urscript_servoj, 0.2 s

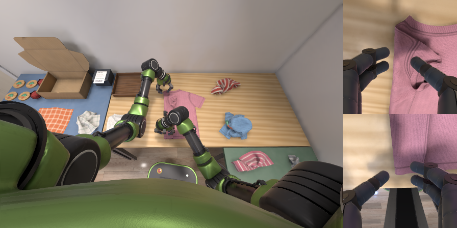R joints -41 -1 113 34 -90 126, 342 86 65, 0 0 -100, 21 -98 0, 30, tips 0 -24 145, 12 23 146, -12 23 147. L joints -1 28 75 39 -92 108, 645 142 68, 0 0 -100, 20 -98 0, 31, tips 0 24 146, 12 -23 147, -12 -23 147. Torso joints 627. Base. Head 9 63. Camera 96 11 813, 45 7 -89, 15 -99 0
servoj([-0.7112, -0.0157, 1.9765, 0.5994, -1.5764, 2.1940]) # right
rq_move(193) # right
set_thumb([0.000, -0.024, 0.145]) # right
set_index([0.012, 0.023, 0.146]) # right
set_middle([-0.012, 0.023, 0.147]) # right
servoj([-0.0179, 0.4806, 1.3108, 0.6788, -1.6034, 1.8810]) # left
rq_move(193) # left
set_thumb([0.000, 0.024, 0.146]) # left
set_index([0.012, -0.023, 0.147]) # left
set_middle([-0.012, -0.023, 0.147]) # left
set_torso([0.627])
set_base([0.000, 0.000, 0.0000])
set_head([0.1517, 1.0989])

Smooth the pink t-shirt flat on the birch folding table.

servoj([-0.7325, -0.0255, 1.9026, 0.5885, -1.4963, 2.1626]) # right
set_thumb([0.000, -0.025, 0.145]) # right
set_index([0.012, 0.023, 0.147]) # right
set_middle([-0.012, 0.024, 0.147]) # right
servoj([-0.0006, 0.4808, 1.2205, 0.6799, -1.5419, 1.8111]) # left
rq_move(192) # left
set_thumb([0.000, 0.025, 0.145]) # left
set_index([0.012, -0.024, 0.147]) # left
set_middle([-0.012, -0.024, 0.147]) # left
set_base([0.000, 0.000, -0.0001])
